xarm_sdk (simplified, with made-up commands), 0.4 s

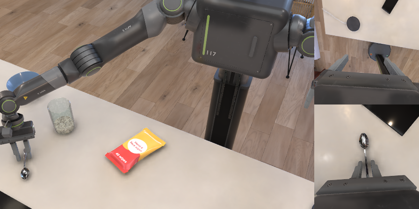R 627 -570 15, 26 21 -94, 63 -78 0, 25. L 311 319 315, 0 0 -100, 0 -100 0, 110. Camera 1096 121 965, -66 -27 -70, -39 92 1
right.set_servo_cartesian([627.3, -570.4, 14.7, 180.0, -19.9, 39.1])
right.set_gripper_position(197)
left.set_servo_cartesian([311.0, 319.1, 315.1, -179.9, 0.1, 0.0])
left.set_gripper_position(850)

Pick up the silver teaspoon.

right.set_servo_cartesian([627.3, -569.5, 13.8, 180.0, -20.0, 39.0])
right.set_gripper_position(154)
left.set_servo_cartesian([311.0, 319.0, 315.2, -180.0, 0.1, 0.0])
